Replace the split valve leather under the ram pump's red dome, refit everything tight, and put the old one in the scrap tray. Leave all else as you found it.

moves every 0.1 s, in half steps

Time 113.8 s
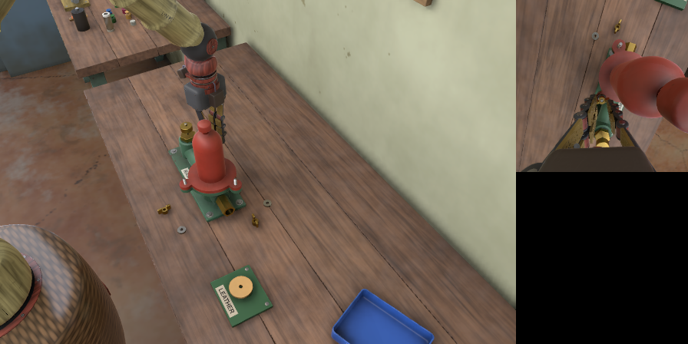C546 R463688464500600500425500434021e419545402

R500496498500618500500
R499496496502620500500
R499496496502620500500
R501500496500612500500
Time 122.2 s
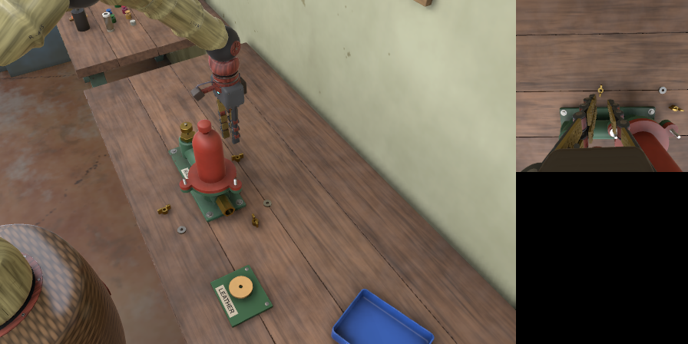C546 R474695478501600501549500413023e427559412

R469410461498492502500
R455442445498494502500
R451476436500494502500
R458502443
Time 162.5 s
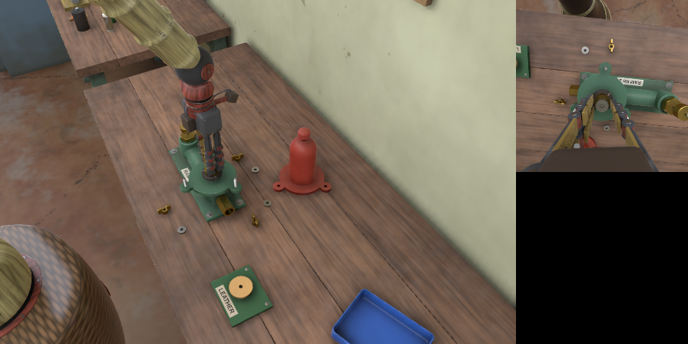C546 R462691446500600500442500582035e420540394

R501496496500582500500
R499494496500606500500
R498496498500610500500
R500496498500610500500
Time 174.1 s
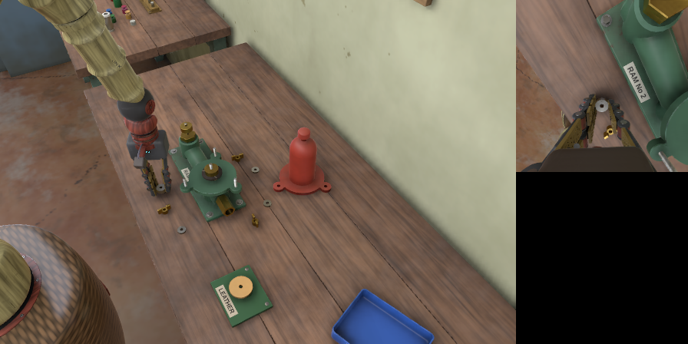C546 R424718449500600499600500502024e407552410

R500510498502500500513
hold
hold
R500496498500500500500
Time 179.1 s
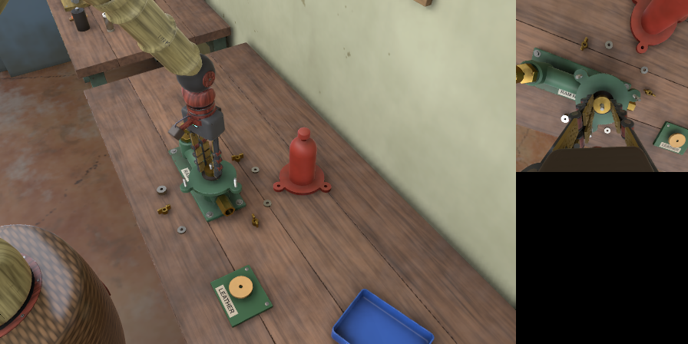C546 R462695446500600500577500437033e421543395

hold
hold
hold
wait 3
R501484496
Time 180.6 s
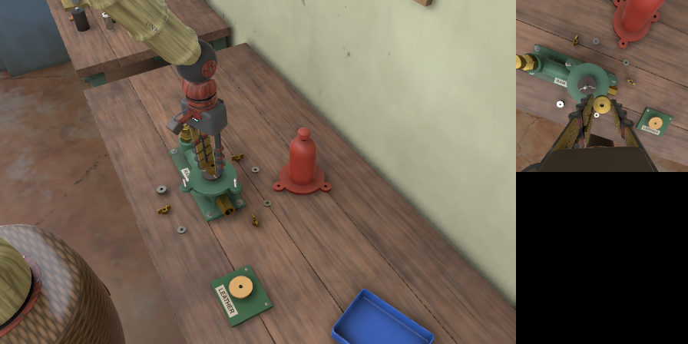C546 R466681431500600501577501437033e418532381

R533518394
R527546409
R520574428
R512598455e563554525
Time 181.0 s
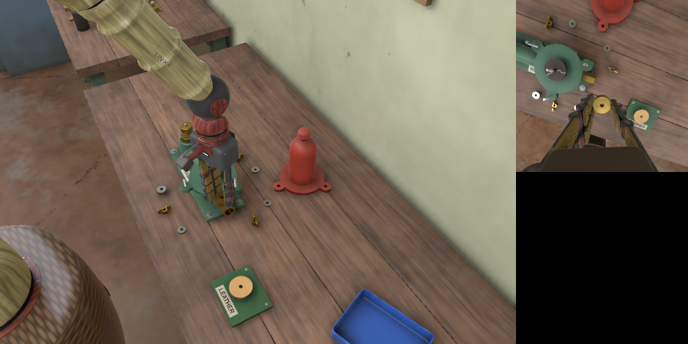C546 R472689412499600501577501437033e424534375

R505606477e563566537
R501604490e559568541
R499592496e551566538
R496568497
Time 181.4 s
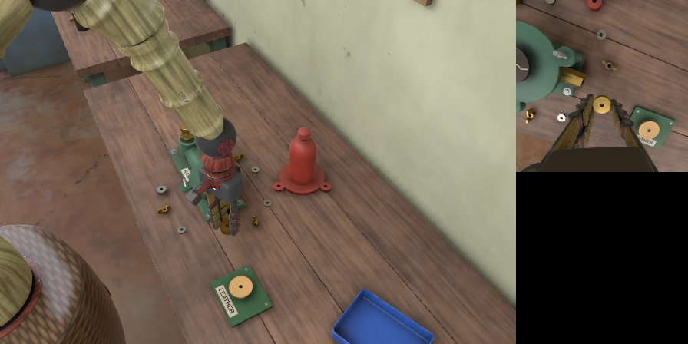C546 R473710409499600500577501437033e436546382

R496542499
R498518500
R498504498
hold
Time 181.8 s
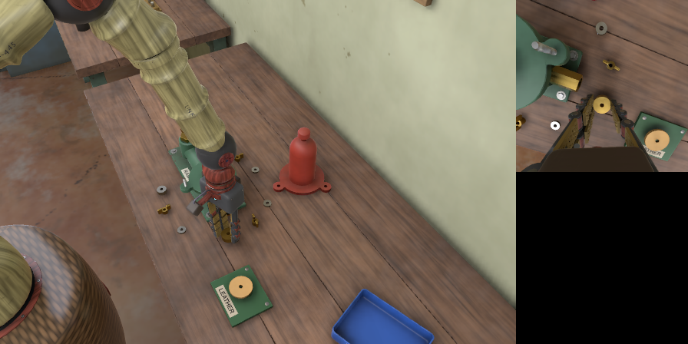C546 R473716409500600500577500437033e438551384

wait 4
R498496500
hold
R498496500
hold
hold
R498502500
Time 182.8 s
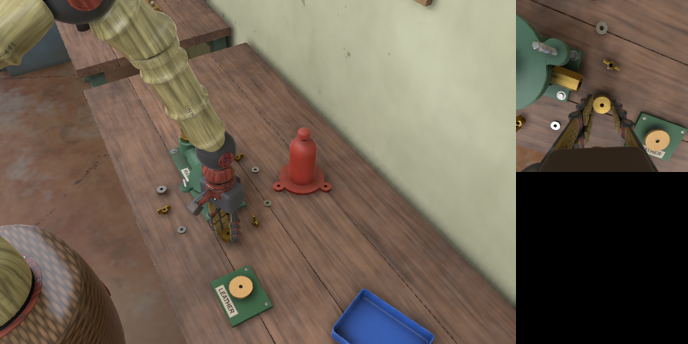C546 R473716409500600500577500437033e438551384

R498508500
R498510498
R498508498500500500513
R498504498
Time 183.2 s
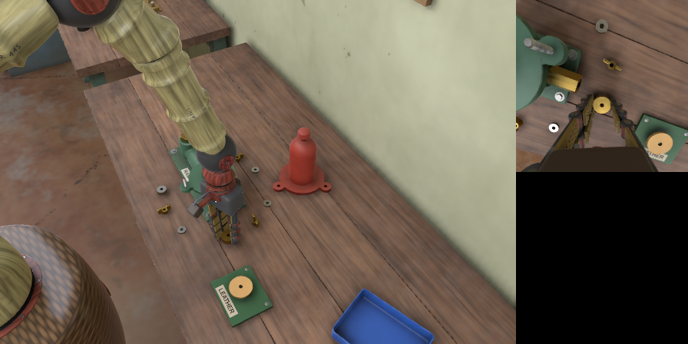C546 R473719409499600500577500437033e439552385

hold
hold
hold
hold
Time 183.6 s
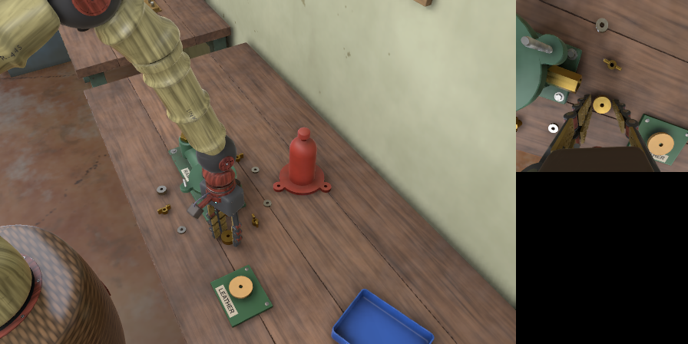C546 R472719409499600500577500437047e440553385

hold
hold
R500482498
R500466498
R500440500
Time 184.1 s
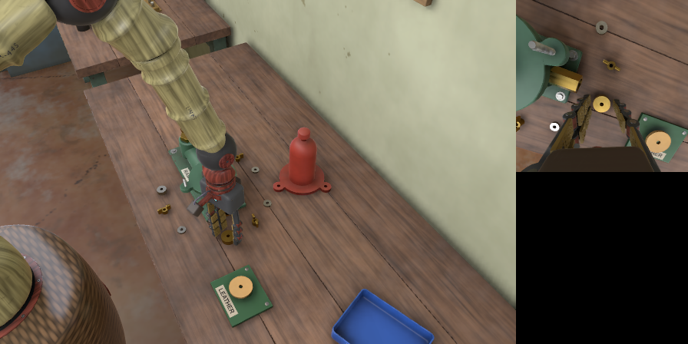C546 R473716409500600500577500437046e438551384

R496422497
R498402502
R495394505500500500518
R493392519
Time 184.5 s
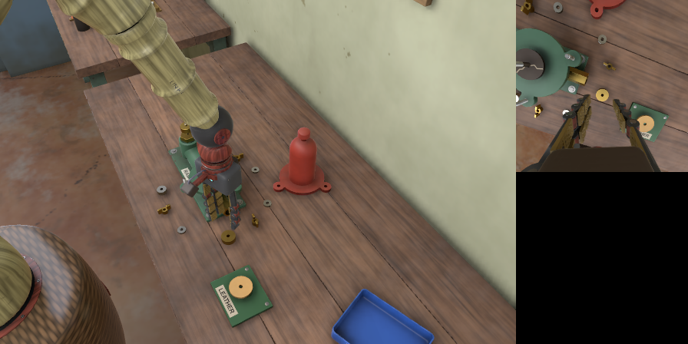C546 R472699410500600500577500437046e429538378

R487400536
R480422566
R473448587
R469470603500498500500
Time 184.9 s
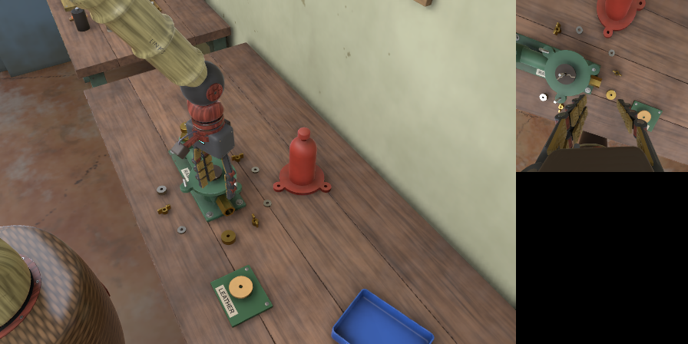C546 R469683421500600500577500437064e420531378

R467482602
R468490594
R473498579
R480508556
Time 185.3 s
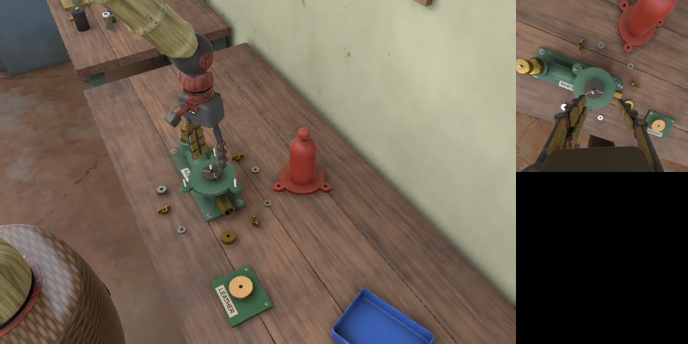C546 R463681441501600499578499437064e417533387

R489512533
R496508512
hold
hold
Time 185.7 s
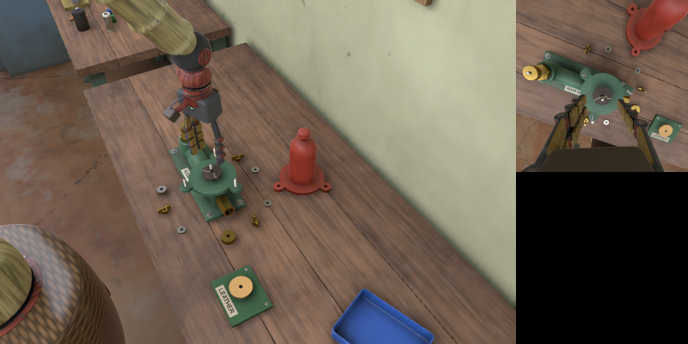C546 R462683446501600500578499437064e417535390

hold
R500498498
hold
hold
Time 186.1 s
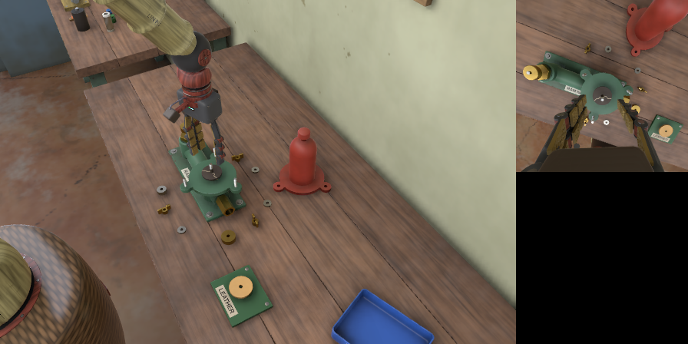C546 R462683446500600500578500437064e417535390

R503498496
hold
hold
hold
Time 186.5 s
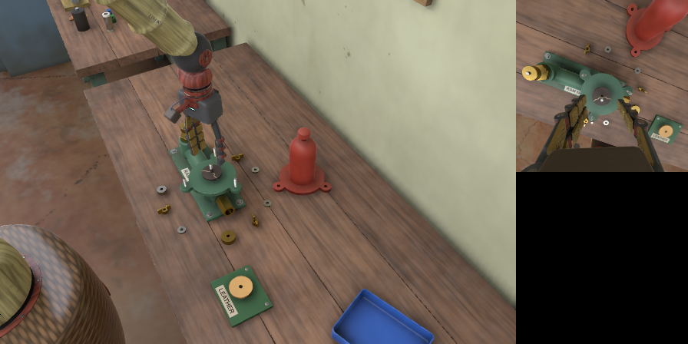C546 R462683446500600500578500437064e417535390

R498508498
R499520496
R499538496
R500546498
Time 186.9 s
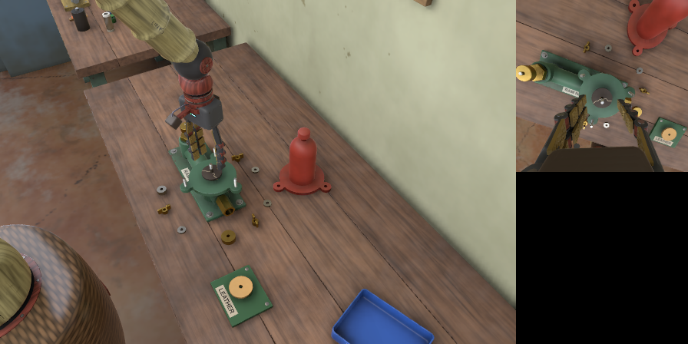C546 R462689446500600500578500437064e419537392

R501548496
R502540498
R501528496
R499518496
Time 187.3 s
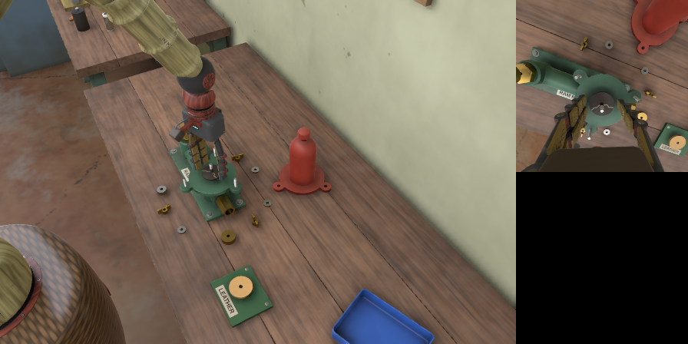C546 R462697446500600500578500437064e422543396

R499508496
hold
hold
R500496498500500500482
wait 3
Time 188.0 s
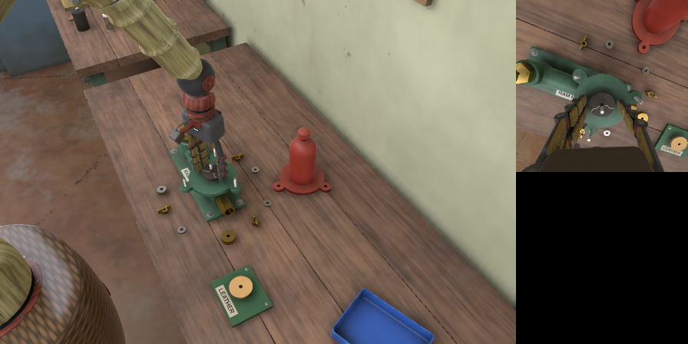C546 R462698446500600500578500437064e422544397

hold
hold
hold
hold
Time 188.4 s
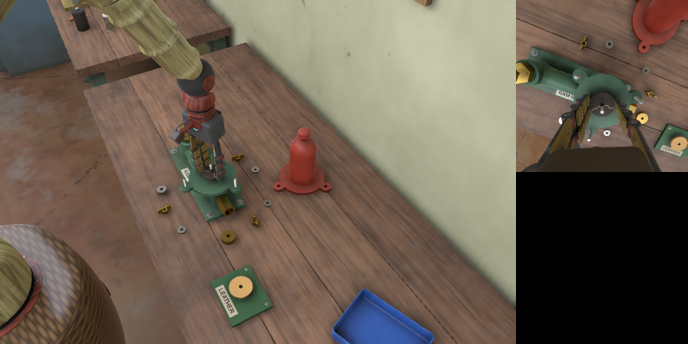C546 R462698446500600500578500437049e422544397

hold
R500496498500500500496
hold
hold
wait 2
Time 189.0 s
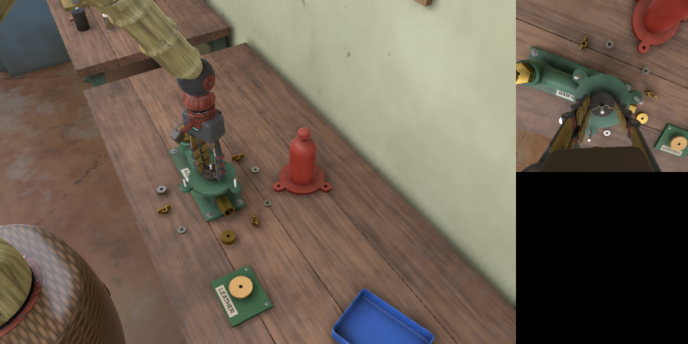C546 R462698446500600500578500437049e422544397

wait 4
R499496496
hold
hold
hold
R501484496
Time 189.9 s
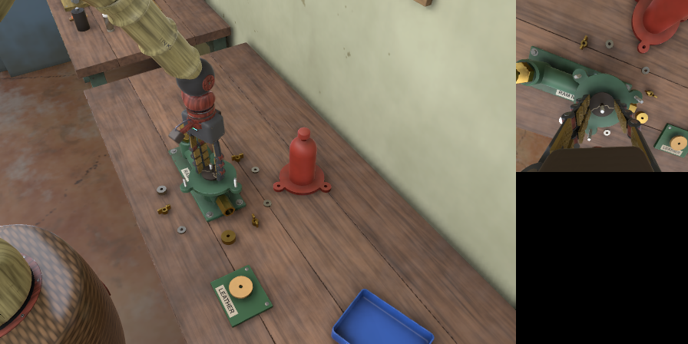C546 R462698445500600500578500437049e422543397

R501472496
R501460496
R499458496
R501454494
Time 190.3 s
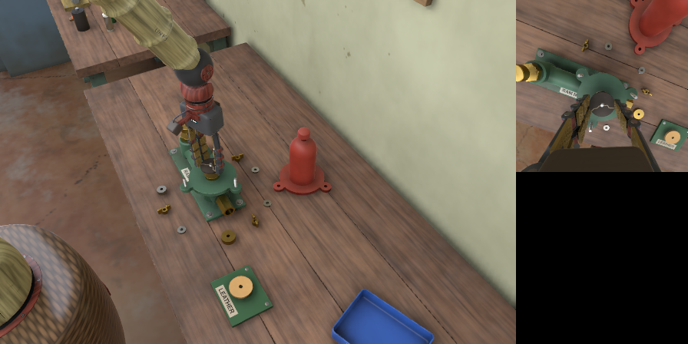C546 R462691445500600500578500437049e420540394

R508452489
R531456464
R555464439
R572478421
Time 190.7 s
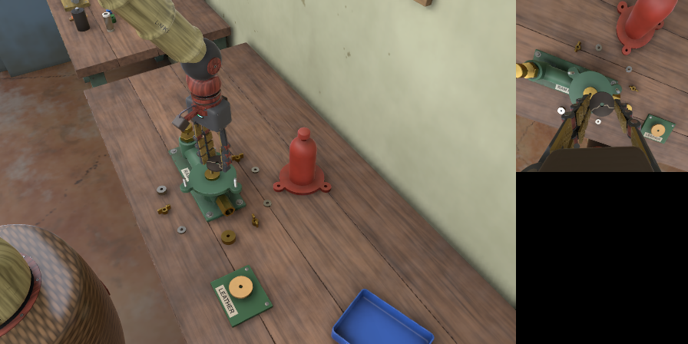C546 R469683437500600500578500437049e420535387

R579488416
R581498415498502500500
R581504415
R579510414
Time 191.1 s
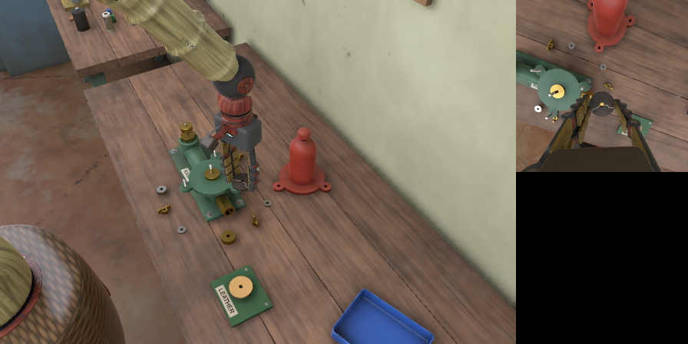C546 R485683421499600500577501437049e428535379

R577512412
R577514412498502498500
R579516414
R577518414
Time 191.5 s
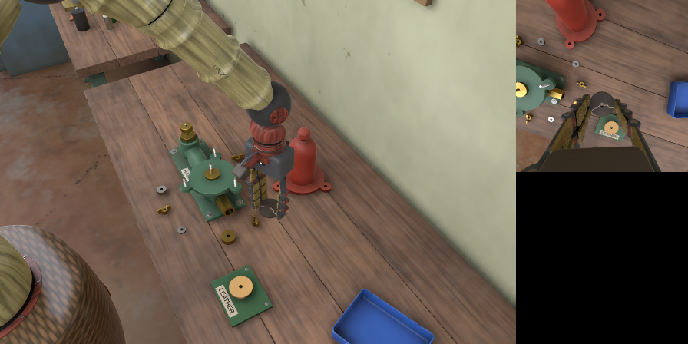C546 R501687403499600500577501436049e437538372

R579518416500502498500
R577518416
R579518416498502498500
R577520416498502498500
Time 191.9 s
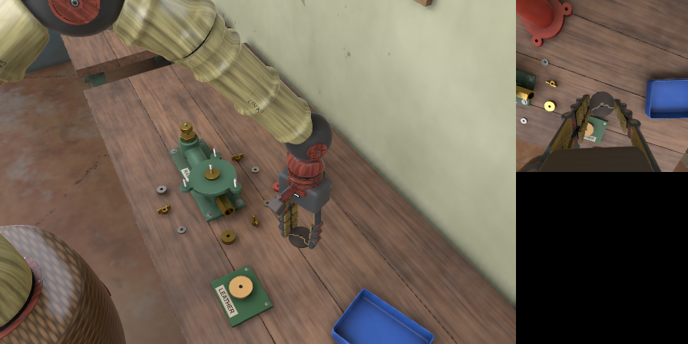C546 R518691386499600501576501435049e448544364

R576522418
R574522418498502498500
R576522418
R576524418498502498500
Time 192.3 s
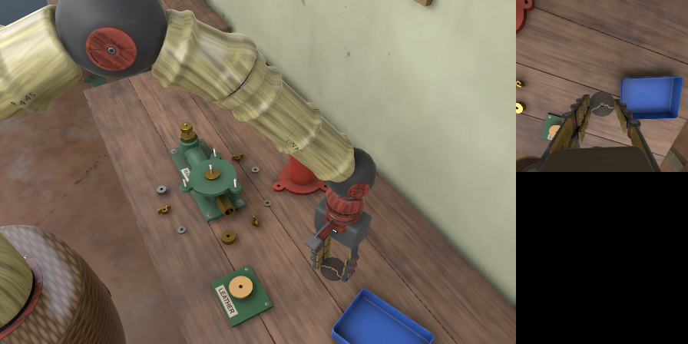C546 R533696369499600500575501434049e458552356

R574526420
R574528420
R572528421
R567528427498502498500
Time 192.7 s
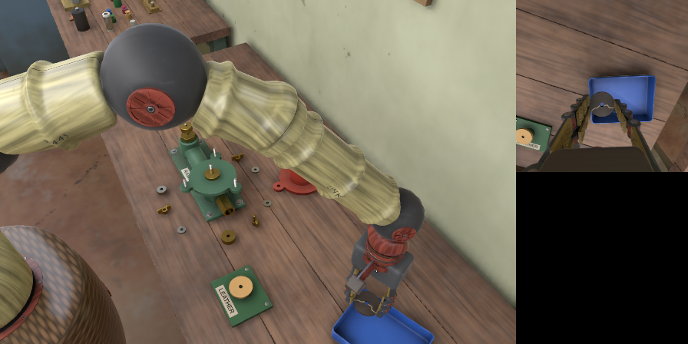C546 R549703353499600500575501434049e468563348

R558530436
R541528455
R522524475
R507510491
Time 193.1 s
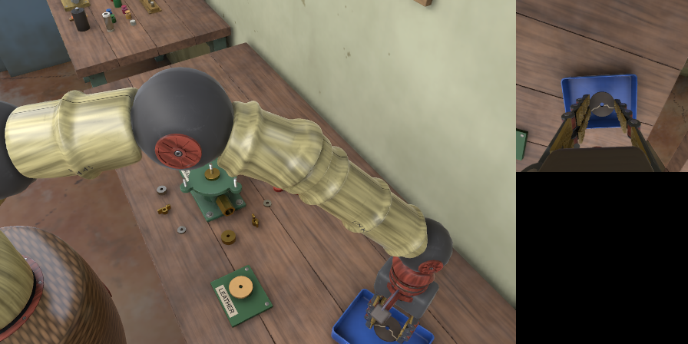C546 R557709344500600500574500433049e474572342

hold
hold
hold
R498498500
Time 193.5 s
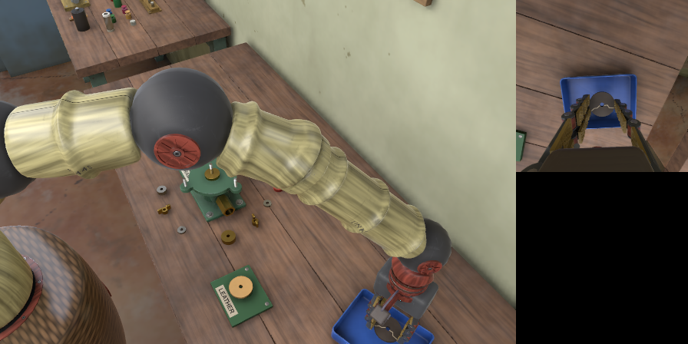C546 R557709344500600500574500433049e474573342

R496504499502504500500
R490514497500510500500
R488526496500512500500
R490536497
